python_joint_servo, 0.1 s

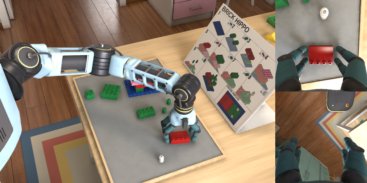R joints -14 132 28 98 132 -92 -66, 413 -323 347, 0 0 -100, 0 100 0, 112, tips 19 -66 131, 19 66 131, -19 66 131, -19 -66 131. L joints 41 55 -39 82 -117 95 39, 490 401 28, 0 0 -100, 91 42 0, 74, tips 19 45 131, 19 -45 132, -19 -45 131, -19 45 131. Torso joints 580. Base. Camera 584 -305 913, -23 68 -70, 94 33 0
right.servo_j([-0.241, 2.310, 0.488, 1.708, 2.304, -1.612, -1.144])
right.gripper.move(0.112)
right.move_thumb(0.019, -0.066, 0.131)
right.move_index(0.019, 0.066, 0.131)
right.move_middle(-0.019, 0.066, 0.131)
right.move_ring(-0.019, -0.066, 0.131)
left.servo_j([0.722, 0.957, -0.679, 1.428, -2.033, 1.653, 0.683])
left.gripper.move(0.074)
left.move_thumb(0.019, 0.045, 0.131)
left.move_index(0.019, -0.045, 0.132)
left.move_middle(-0.019, -0.045, 0.131)
left.move_ring(-0.019, 0.045, 0.131)
torso.move(0.580)
base.move(0.000, 0.000, 0.000)

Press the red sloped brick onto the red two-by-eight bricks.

left.gripper.move(0.068)
left.move_thumb(0.019, 0.039, 0.131)
left.move_index(0.019, -0.041, 0.132)
left.move_middle(-0.019, -0.039, 0.131)
left.move_ring(-0.019, 0.040, 0.131)
